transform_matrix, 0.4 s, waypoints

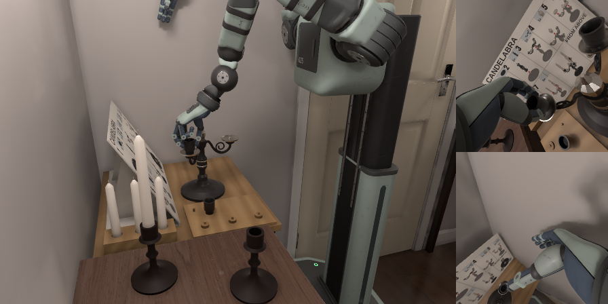R 517 -207 539, 32 34 -89, 20 -94 -28, 81, tips 13 -10 103, 18 89 104, 3 90 105, -11 90 102. L 472 39 201, 0 0 -100, -100 2 0, 24, tips 12 -22 104, 20 -59 105, 5 -59 105, -8 -33 52. Base. Camera 515 884 515, -16 -91 -38, -98 18 -1
right matrix: 0.927 0.198 0.317 0.517 0.086 -0.938 0.336 -0.207 0.364 -0.284 -0.887 0.539; gripper: 0.081; thumb: 0.013 -0.010 0.103; index: 0.018 0.089 0.104; middle: 0.003 0.090 0.105; ring: -0.011 0.090 0.102
left matrix: -0.016 -1.000 0.001 0.472 -1.000 0.016 0.003 0.039 -0.003 -0.001 -1.000 0.201; gripper: 0.024; thumb: 0.012 -0.022 0.104; index: 0.020 -0.059 0.105; middle: 0.005 -0.059 0.105; ring: -0.008 -0.033 0.052
base: 0.000 0.000 0.000

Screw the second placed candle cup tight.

right matrix: 0.928 0.198 0.316 0.517 0.087 -0.939 0.334 -0.206 0.363 -0.282 -0.888 0.539
left matrix: -0.366 -0.931 0.000 0.472 -0.931 0.366 0.006 0.041 -0.005 0.002 -1.000 0.201; gripper: 0.009; thumb: 0.015 -0.045 0.096; index: 0.019 -0.046 0.102; middle: 0.004 -0.049 0.102; ring: -0.008 -0.033 0.050
